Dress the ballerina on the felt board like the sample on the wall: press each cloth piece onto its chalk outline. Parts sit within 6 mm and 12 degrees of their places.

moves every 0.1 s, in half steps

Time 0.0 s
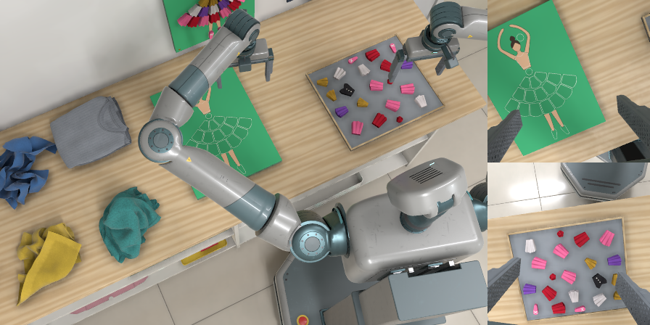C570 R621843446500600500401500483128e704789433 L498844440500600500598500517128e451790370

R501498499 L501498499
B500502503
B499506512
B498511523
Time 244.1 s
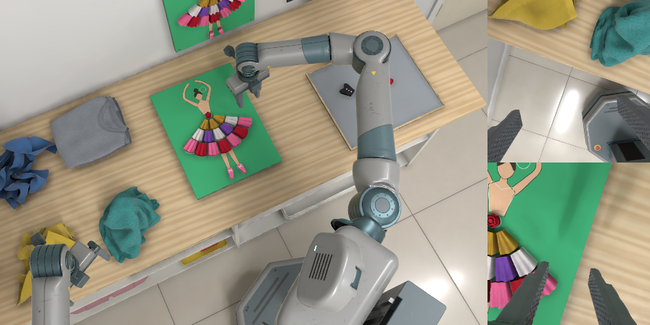C570 R504898453500600500581500558054e586819448 L401844298500600500558500581128e417790215

R657502535499478499500
R657502535499478499500
R658502534500476500500
R658502534500476500500
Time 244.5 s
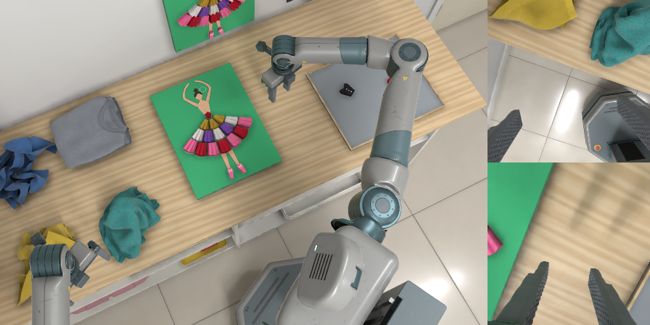C570 R530898459499600500573500568054e611823445 L401844298500600500558500581128e417790215

R658502534501476499500
R657502535500478497500
R657502535500478497500
R657504535499478499500
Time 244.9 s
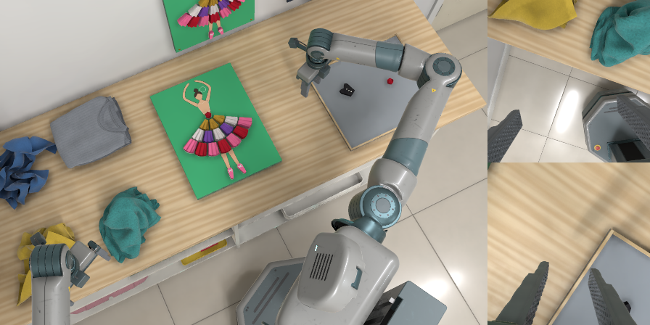C570 R556899465500600500564500577054e633827436 L401844298500600500558500581128e417790215

R656508534500480500500
R646518532500482500500
R630526528501486499500e572522445
R595536521501490499500e548518460
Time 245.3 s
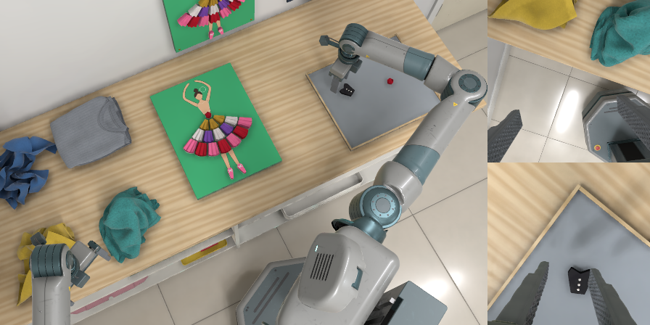C570 R580902470500600500556500583054e650830425 L402844298500600500558500581128e417790216

R562540511501492499500e525516477
R531530506
hold
hold
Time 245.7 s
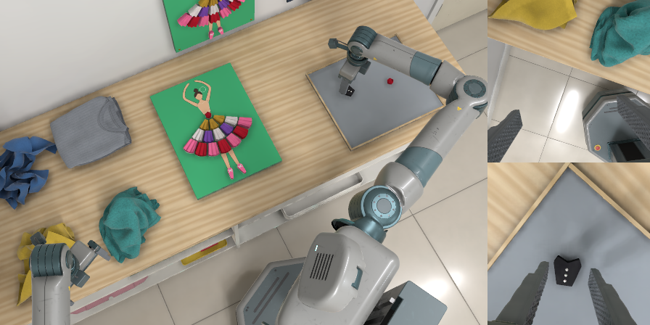C570 R585907472500600500553500585054e654832422 L401844298500600500558500581128e417790216

hold
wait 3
R497496497
hold
hold
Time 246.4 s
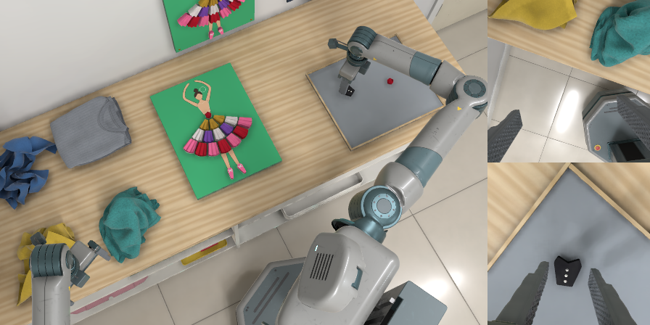C570 R585907472500600500553500585054e654832422 L401844298500600500558500581128e417790216

hold
hold
R499514496
R499530496500502500500
R499538496
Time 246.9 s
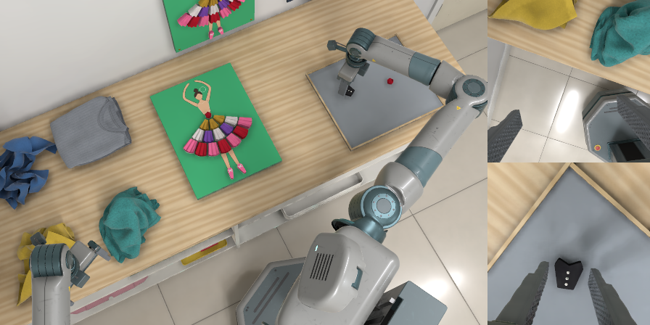C570 R585910471500600500554500584054e653832422 L401844298500600500558500581128e417790216

R500534497
R500522497500500500500
R500510497500500500481
hold
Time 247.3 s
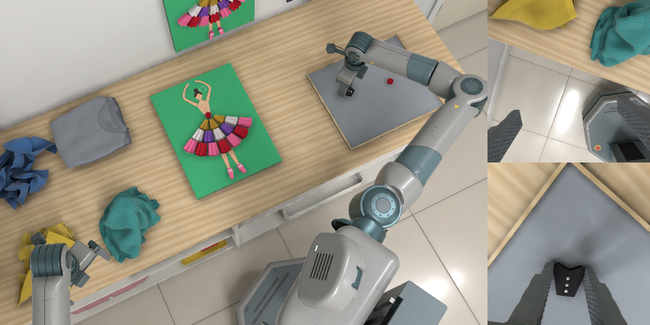C570 R585914471500600500554500584040e653832423 L401844298500600500558500581128e417790216

hold
hold
R500498497500500500493
R500498497500500500504
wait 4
R501480499
R500458497
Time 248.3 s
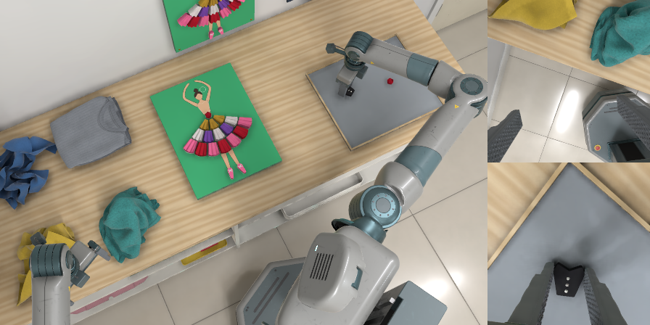C570 R585913471500600500554500584040e653832423 L401844298500600500558500581128e417790216

R490438496
R475428494500504500500
R441434489500508500500
R405446485500512500500
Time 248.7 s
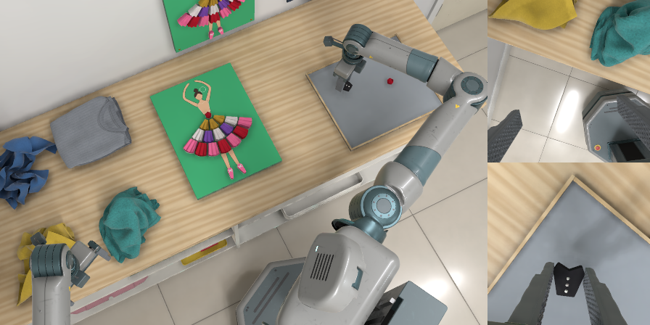C570 R579902471500600500556500583040e652831424 L402843298500600500558500581128e417790216

R371464479500514500500
R351480476500518500500
R342490475500520500500
R337494474500522500500e369472567
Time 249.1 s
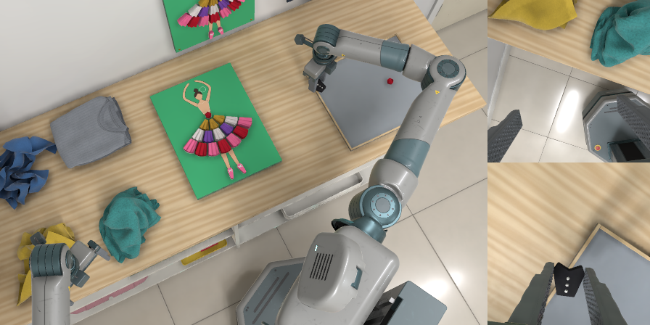C570 R555899467501600500564500577040e636827435 L401844298500600500558500581128e417790216

R337496474500522500500e362472563
R337496474501524501500e359470554
R337496474501524501500e356474546
R337498474501524501500e350476537
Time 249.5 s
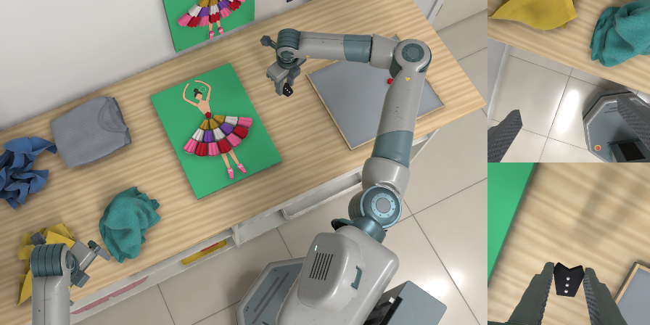C570 R528899464501600500574500567040e613823444 L401844298500600500558500581128e417790216

R337498474501524501500
R339498475501524501500
R339498475501524501500
R339496475500524503500
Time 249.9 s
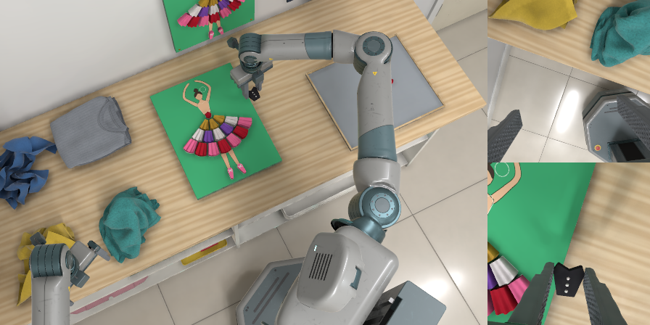C570 R501899460501600500583499556040e587820448 L401844298500600500558500581128e417790215

R337498474501522501500
R340500474501520501500
R350506475501518501500e343504474
R364514478501514501500e358504466
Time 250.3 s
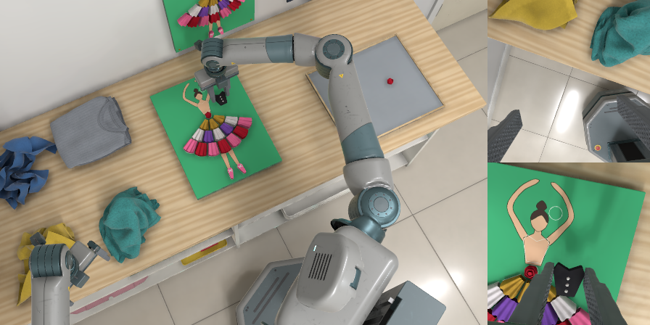C570 R475900456501600499589499546040e561820446 L401844298500600500558500581128e417790215

R397524485501510501500e390514469
R429530489501508501500e421518475
R463522494e456516485
R486512497
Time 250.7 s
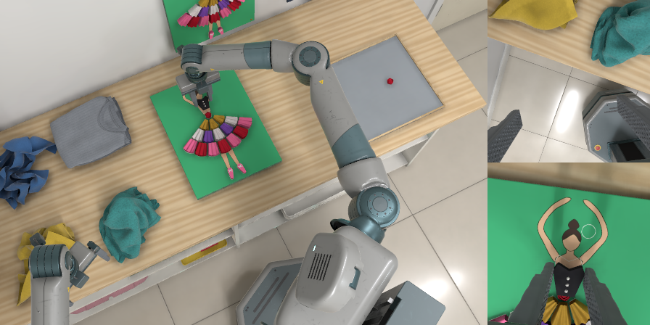C570 R463904454501600500591499542040e546822442 L401844298500600500558500581128e417790215

hold
hold
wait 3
R504498499
R506498500
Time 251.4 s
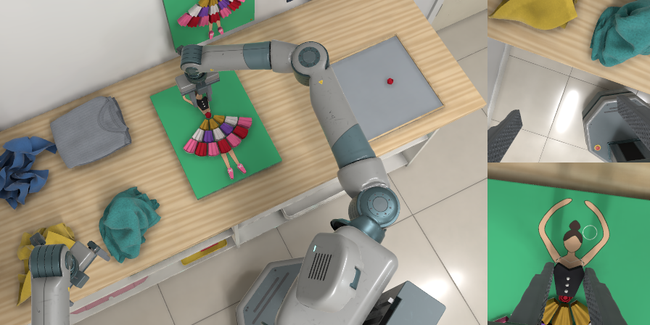C570 R463904454501600500591499542040e546822442 L401844298500600500558500581128e417790215

hold
hold
hold
R501508499
R503520500
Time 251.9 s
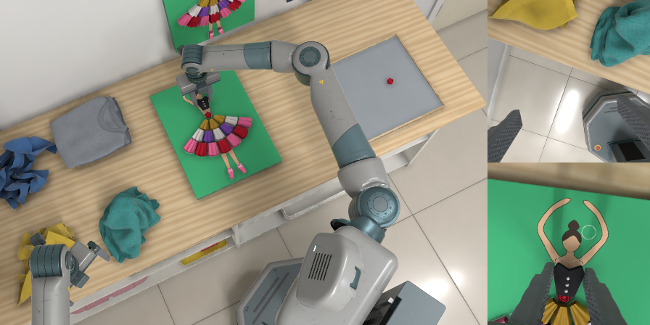C570 R463905454501600500591499542040e546822442 L401844298500600500558500581128e417790215

R503528500
R503530500
R501522499
R501516499
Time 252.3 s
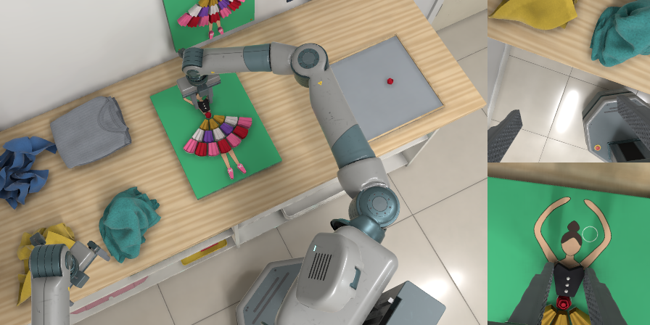C570 R463910455501600500591499542040e546825442 L401844298500600500558500581128e417790215

hold
hold
hold
R501498499500500500510
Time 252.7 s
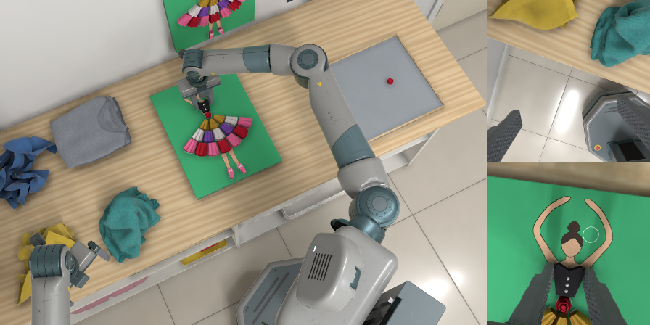C570 R463911455501600500591499542040e545825442 L401844298500600500558500581128e417790215

R501498499500500500506
hold
hold
R501496499
R501488499
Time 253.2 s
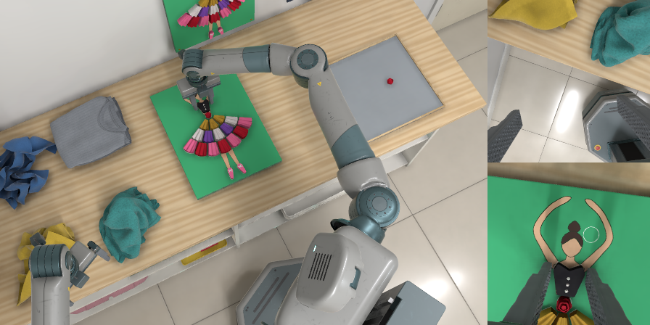C570 R463910454501600500591499542046e545825442 L401844298500600500558500581128e417790215

R501478499
R503478500
R503484500501500501478
R501494501506500503500
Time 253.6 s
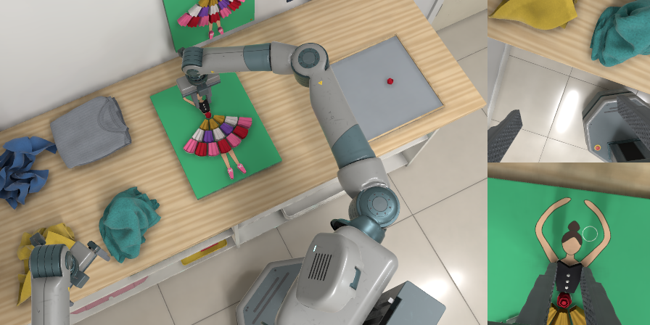C570 R463908455500600500591500542024e546824442 L401844298500600500558500581128e417790215

R500498503509500506500
R500500503509500506500
hold
hold
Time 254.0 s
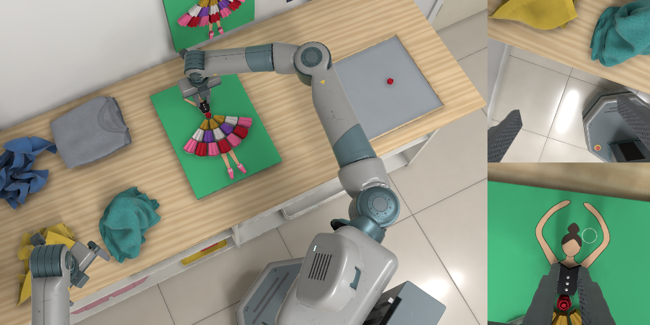C570 R463908455498600504591500542024e548823443 L401844298500600500558500581128e417790215

R501498499500500500482
R501498499
hold
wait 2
R501506499
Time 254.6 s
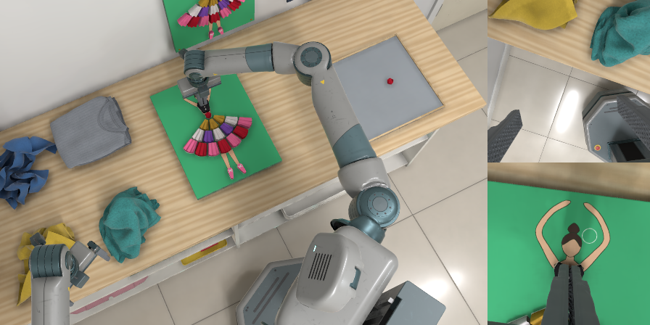C570 R463908455498600504591500542002e547823442 L401844298500600500558500581128e417790215

R501514499
hold
R503508500
hold
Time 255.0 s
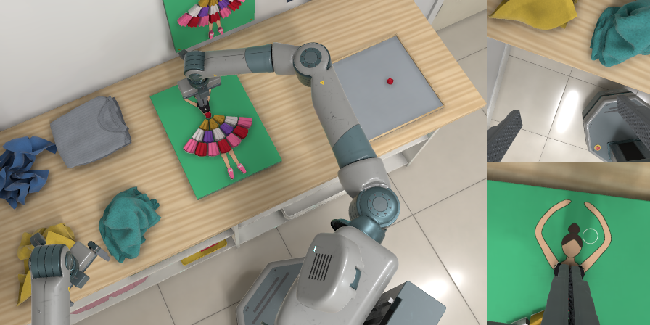C570 R463909455498600504591500542002e547824442 L401844298500600500558500581128e417790215

hold
R503486500
R506468500
R516446501
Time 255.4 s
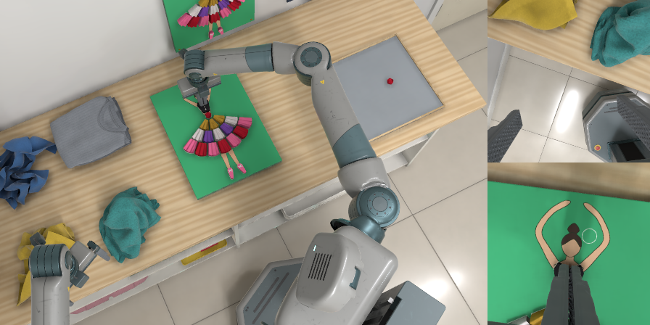C570 R463907455498600504591500542002e547824442 L401844298500600500558500581128e417791215

R535436504500500500529
R571444508
R606462515500502500500
R634478521
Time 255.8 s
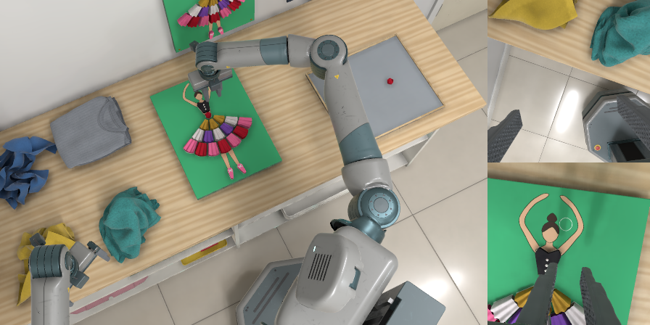C570 R474899457498600505591500542031e558819445 L401844298500600500558500581128e417790215

R653490522499502499500
R661496522499502499500e646500515
R664498522499502499500e646502507
R664500522499504499500
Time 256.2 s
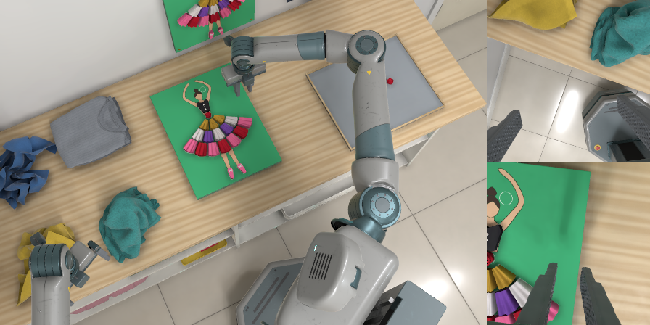C570 R500898461498600504591500541031e583819448 L401844298500600500558500581128e417790215

R664500522
R664502522497504497500
R663502524
R663500524497502497500
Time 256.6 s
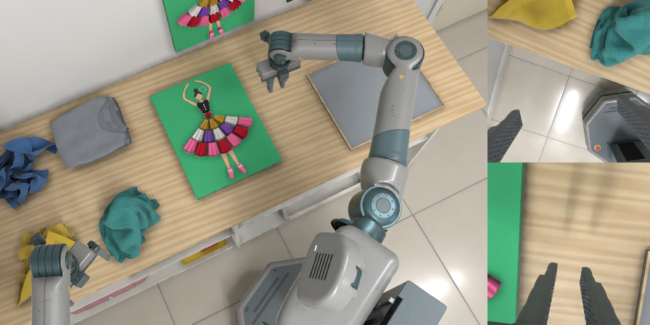C570 R527898465499600503592500539031e608822445 L401844298500600500558500581128e417790215

R664500522497502497500
R663500521497504500500
R663500521499504499500
R661500522499504499500
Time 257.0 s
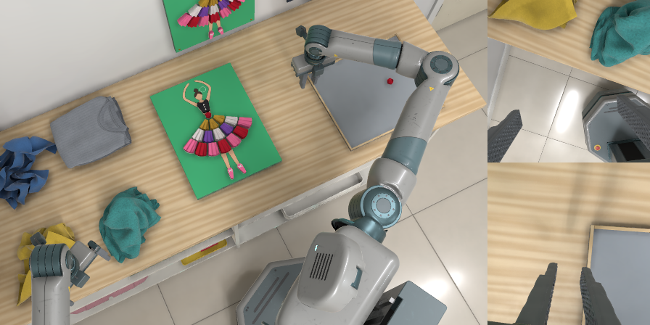C570 R554899469499600502593500537031e632826437 L401844298500600500558500581128e417790215

R661500522
R663500524497502497500e600530430
R663500524499504499500e593534429
R664500522e585536429
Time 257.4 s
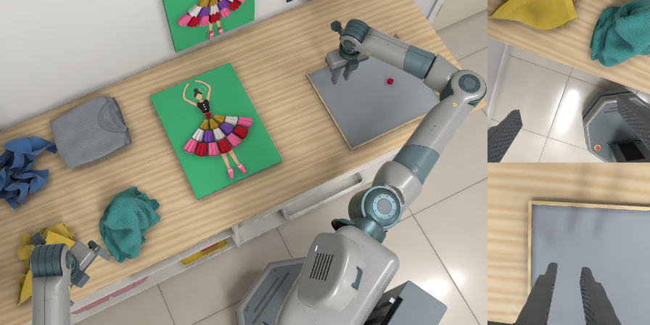C570 R581899473499600501593500536031e650831425 L401844298500600500558500581128e417790216

R663500521499504499500e575534431
R663502521
R660506521
R649516521500502497500
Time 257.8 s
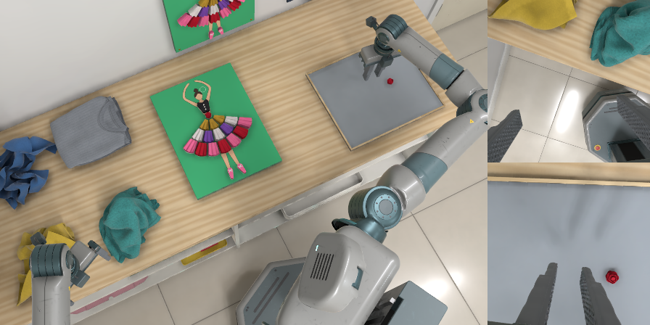C570 R607900477499600500594501535031e662836413 L402844298500600500558500581128e416790216

R634524518500502497500
R600534512e524512470
R566538507
R534530503
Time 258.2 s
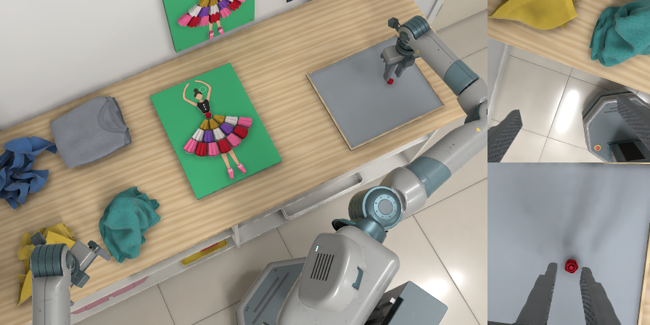C570 R624906479500600500594500534031e667838407 L402844298500600500558500581128e417790216

hold
hold
hold
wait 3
R499496496
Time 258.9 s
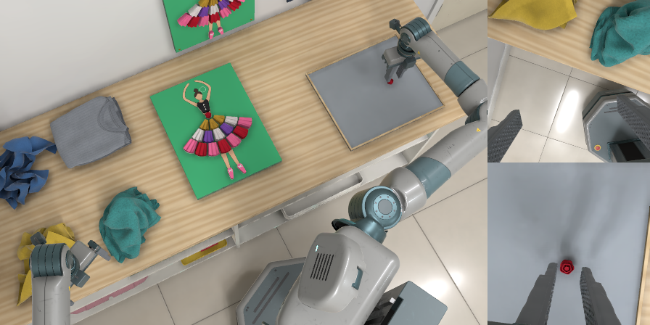C570 R625907480500600500594500534031e668838406 L401844298500600500558500581128e417790216

hold
hold
R500498497
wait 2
R499514496
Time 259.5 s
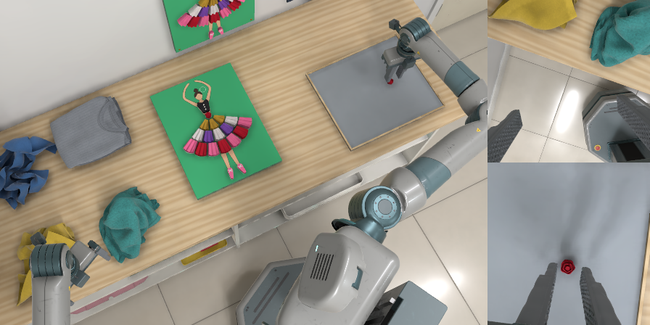C570 R624907479500600500594500534031e668838406 L401844298500600500558500581128e417790216

R499530496500498500500
R499538496
R500532497
R500520497
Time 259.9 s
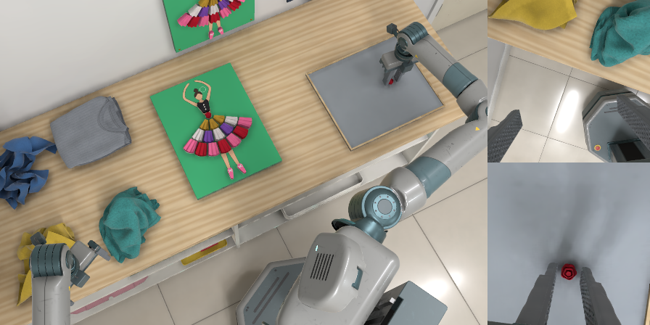C570 R624913479501600500594500535031e667838407 L401844298500600500558500581128e417790216

R500508497500500500482
hold
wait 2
R500498497501500501493
R500498497501500501504
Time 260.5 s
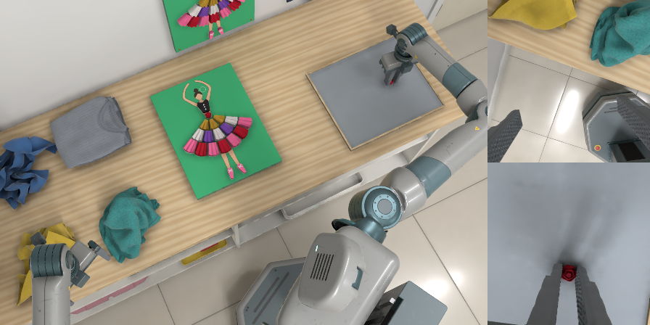C570 R624914479501600500594500535019e667838407 L401844298500600500558500581128e417790216

hold
R501498499500500500500
hold
hold
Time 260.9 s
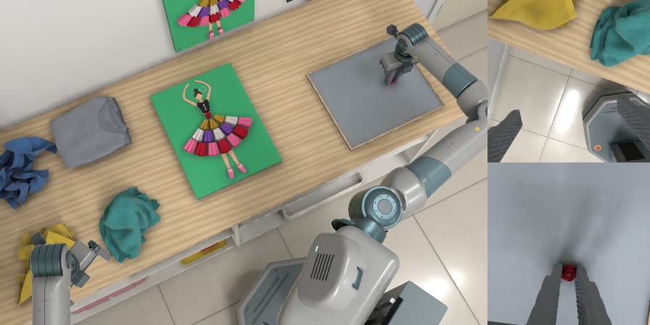C570 R624914479500600500594500535019e668838406 L401844298500600500558500581128e417790216

hold
hold
R500480497e499504501
R497460497e499502501
R489438497e497502503
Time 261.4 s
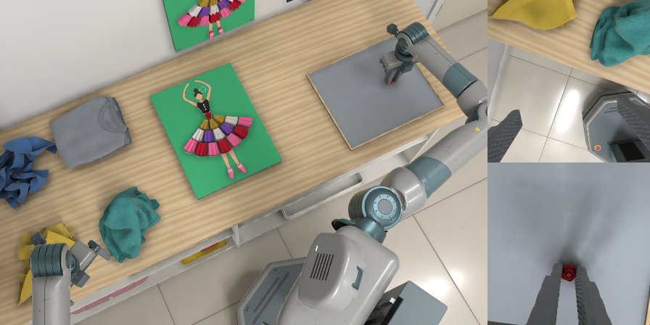C570 R624912479500600500594500535019e668839406 L401844298500600500558500581128e417790216

R476428496
R441434495
R404446492500498500500
R370464489
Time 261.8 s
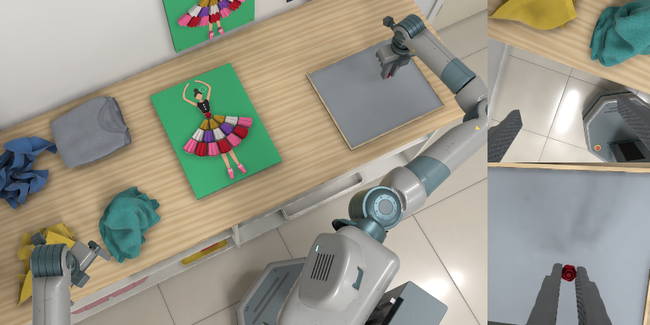C570 R616901479500600500594500535019e665837409 L402844298500600500558500581128e417790216

R351480488500496500500
R342490486e429476574
R339494486499496501500e417476578
R337496485
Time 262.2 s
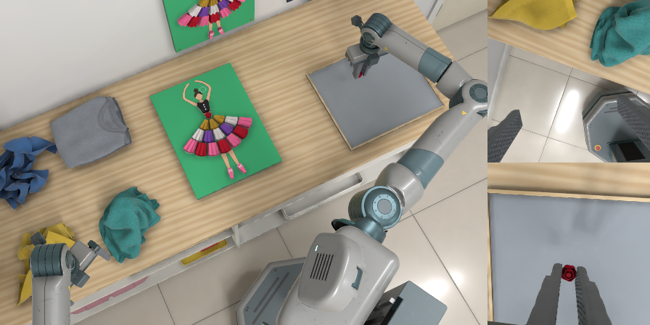C570 R591899477501600500593499536019e655833421 L401844298500600500558500581128e417791216

R339496486
R337498485500498500500
R337498485500496500500
R336496486501496501500
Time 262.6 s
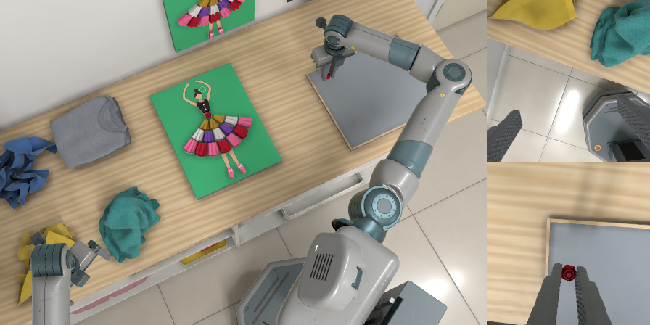C570 R564899475501600500593499538019e637828434 L401844298500600500558500581128e417790216

R339496486500496503500e370466560
R339496486500496503500e363466556
R337496488501496501500e359472548
R337496488501496501500e352480541
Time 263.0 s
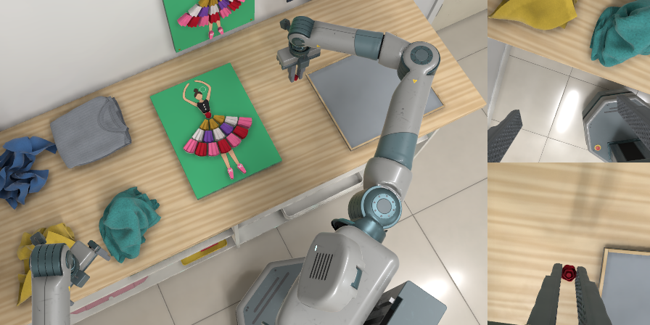C570 R537899474501600499592500540019e616822443 L401844298500600500558500581128e417790215

R337498485e349484533
R339498486501496501500e343486524
R337496485e342486515
R337498488501496501500
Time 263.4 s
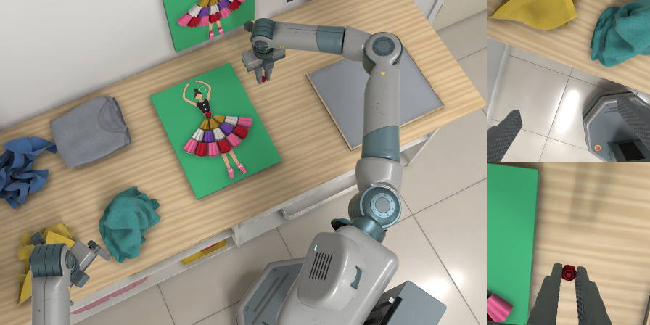C570 R510899472501600499591499542019e591820448 L401844298500600500558500581128e417790215

R337496488
R337498488
R340500488501498501500
R350508486
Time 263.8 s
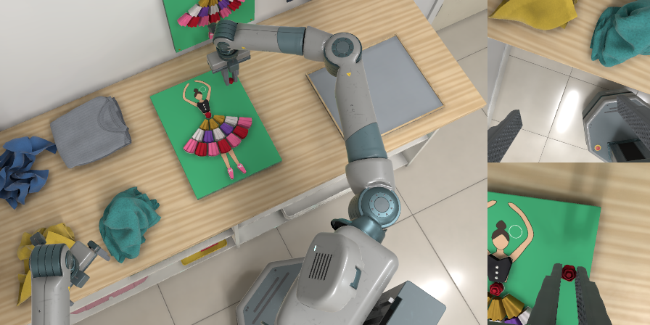C570 R483899470501600499590500543019e564820447 L401844298500600500558500581128e417790215

R366514488501498501500
R397524490501498501500
R431528493
R463524497
